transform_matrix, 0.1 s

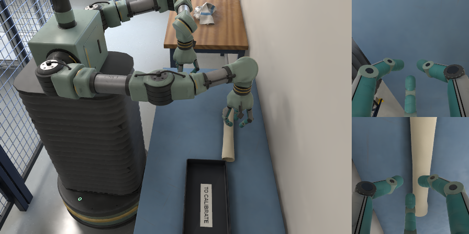R 670 -153 868, 0 0 -100, -85 53 0, 28, tips 0 -22 147, 19 11 146, -19 11 146. L 453 72 893, 0 0 -100, 98 21 0, 25, tips 0 20 147, 17 -10 146, -18 -10 146. Base. Camera 557 -966 1661, -10 71 -69, 99 12 -2
right matrix: -0.529 -0.849 -0.003 0.670 -0.849 0.529 0.000 -0.153 0.002 0.003 -1.000 0.868; gripper: 0.028; thumb: 0.000 -0.022 0.147; index: 0.019 0.011 0.146; middle: -0.019 0.011 0.146
left matrix: -0.209 0.978 0.003 0.453 0.978 0.209 0.000 0.072 -0.001 0.003 -1.000 0.893; gripper: 0.025; thumb: 0.000 0.020 0.147; index: 0.017 -0.010 0.146; middle: -0.018 -0.010 0.146
base: 0.000 0.000 0.000

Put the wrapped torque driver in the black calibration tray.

right matrix: -0.523 -0.852 -0.004 0.669 -0.852 0.523 0.000 -0.152 0.002 0.003 -1.000 0.867; gripper: 0.030; thumb: 0.000 -0.024 0.146; index: 0.021 0.012 0.146; middle: -0.021 0.012 0.146
left thumb: 0.000 0.021 0.146; index: 0.018 -0.010 0.146; middle: -0.018 -0.010 0.147
